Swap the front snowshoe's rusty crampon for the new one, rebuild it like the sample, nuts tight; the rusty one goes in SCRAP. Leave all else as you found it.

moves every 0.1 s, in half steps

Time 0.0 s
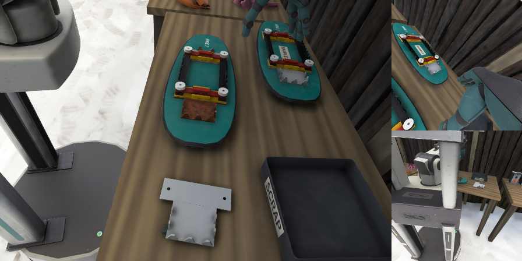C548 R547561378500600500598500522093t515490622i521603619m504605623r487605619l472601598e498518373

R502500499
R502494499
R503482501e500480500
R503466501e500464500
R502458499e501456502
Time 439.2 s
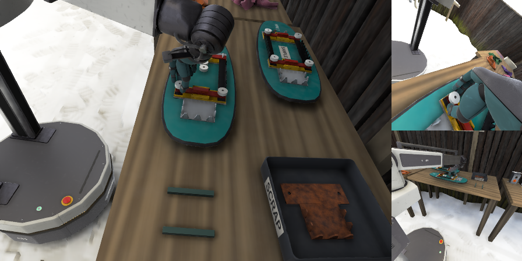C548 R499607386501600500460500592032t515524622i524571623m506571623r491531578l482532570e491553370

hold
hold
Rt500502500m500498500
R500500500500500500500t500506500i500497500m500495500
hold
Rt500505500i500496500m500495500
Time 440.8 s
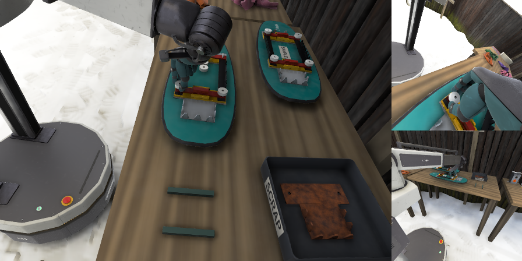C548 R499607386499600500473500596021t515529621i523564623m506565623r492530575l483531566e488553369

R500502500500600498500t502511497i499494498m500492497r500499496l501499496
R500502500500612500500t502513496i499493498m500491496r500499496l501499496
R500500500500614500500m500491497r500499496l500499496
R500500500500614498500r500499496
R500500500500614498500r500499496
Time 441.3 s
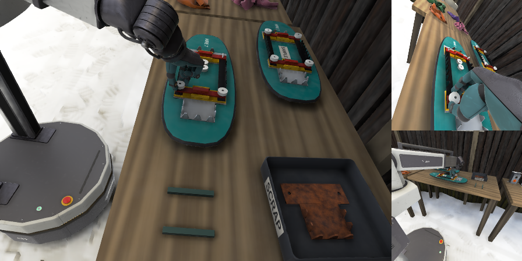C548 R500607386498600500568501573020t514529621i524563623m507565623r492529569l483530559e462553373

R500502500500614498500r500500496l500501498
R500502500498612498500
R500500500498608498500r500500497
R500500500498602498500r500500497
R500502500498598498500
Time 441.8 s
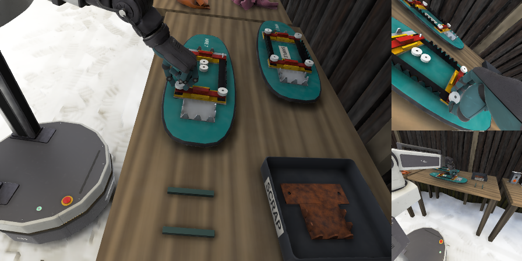C548 R500607386499600501598501479020t515530621i524564623m507565623r492528565l483531557e449552394

R502502500498598500500
R502500500498602500500
R502500500498608500500
R502500498498612500500
R502500498496614501500
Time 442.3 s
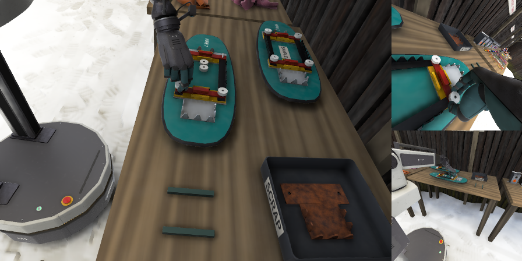C548 R500607386500600501537501407020t515530621i524564623m507565623r492529565l483531557e462553412

R502500500498614502500
R502500500498614502500
R502500498498614502500
R502500498500614502500
R502500498500596502500
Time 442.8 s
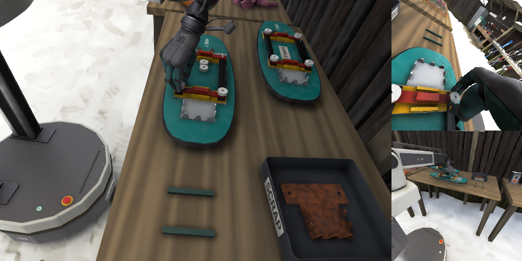C548 R500608386501600500435500424020t515529621i524564623m507565623r492529565l483531557e490553411

R502500498500552502500
R502500500500516502500
hold
Rt503509498i499496499m499492497r500500498
Rt501505499i500498500m499495499r500500499
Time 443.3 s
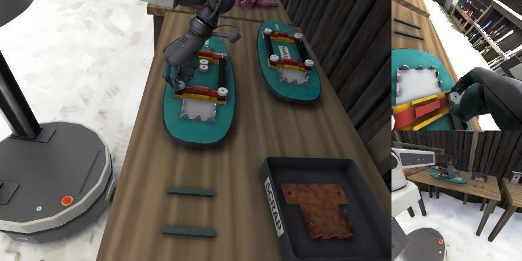C548 R500608386500600500419500441020t515529621i524564623m506565623r492529565l483531557e496554408

Rt500501500i500499500m500499500r500500499
Rt499500500i500500499m501501500r500500501
R502498500500498500500t500499500i499500500r500500501
R500496500500490500500i500501500m500501500r499500500
R500494500500474500500t500499500i500501500r500500499
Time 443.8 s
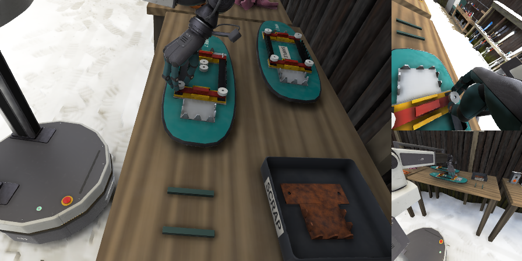C548 R500607386500600500422500438024t515528622i524566623m507567624r492528565l483531557e495553408

R502494500500450500500t500496499i500503499m500503499
R502498498502418500500i500503500m500504499
R500500498500396500500t500498500r500500501
R498500500500388500500m500502500r500500504l500500502
R500500500500386500500t500500501i500501500r499502509l500500509
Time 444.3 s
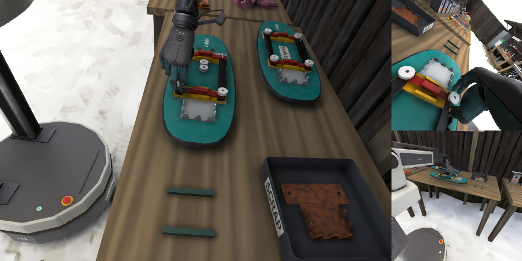C548 R500606386499600501489501401031t515525621i524569623m506571623r492528567l483531557e476552415

R500500500500384498500i500501500l500500506
R500500500502386498500r499501504l499501506
R498500500502386498500i500501500r500501503
R498500498502386498500r500501503
R500500498502394498500r500501503l500501505
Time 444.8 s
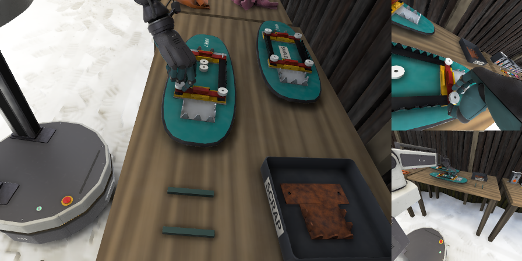C548 R500606387498600500583502444032t515524622i524571623m506571623r491531576l482532566e452551403

R500500498502398498500l500501505
R499500496502400498500
R501500496502400498500
R502500498504396499500
R502500498504390501500
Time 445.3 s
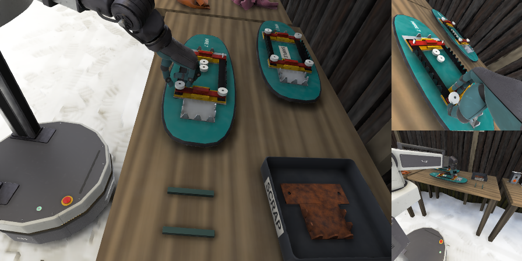C548 R499606386499600499593501536032t515524622i524571623m506571623r491531578l482532570e453552382

R502500498504386499500
R502500498504384499500
R502500498502386502500
R501500496503386504500
R504504497503386504500
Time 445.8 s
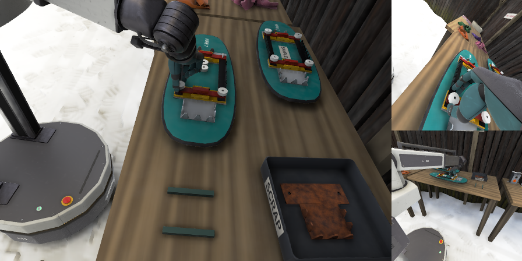C548 R499607386500600499512501599032t515524622i524571623m506571623r491531578l482532570e477552368

R504506497500386502500
R502504498500420502500
R502502500501466504500
hold
hold
